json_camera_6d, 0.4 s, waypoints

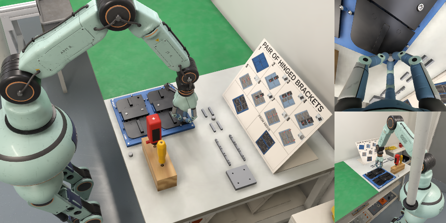R 68 24 1449, 0 66 76, 94 -26 22, 10, tips 0 -12 146, 12 7 146, -12 7 146. Base. Camera 1927, -1 -67 -74
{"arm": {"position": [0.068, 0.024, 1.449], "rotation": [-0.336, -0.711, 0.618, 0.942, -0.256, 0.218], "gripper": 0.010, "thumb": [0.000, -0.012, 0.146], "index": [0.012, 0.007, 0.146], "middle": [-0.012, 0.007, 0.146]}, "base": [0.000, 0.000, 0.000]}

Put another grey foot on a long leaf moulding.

{"arm": {"position": [0.068, 0.025, 1.449], "rotation": [-0.336, -0.711, 0.618, 0.942, -0.256, 0.218], "gripper": 0.018, "thumb": [0.000, -0.017, 0.147], "index": [0.015, 0.009, 0.147], "middle": [-0.017, 0.009, 0.147]}, "base": [0.000, 0.000, 0.000]}
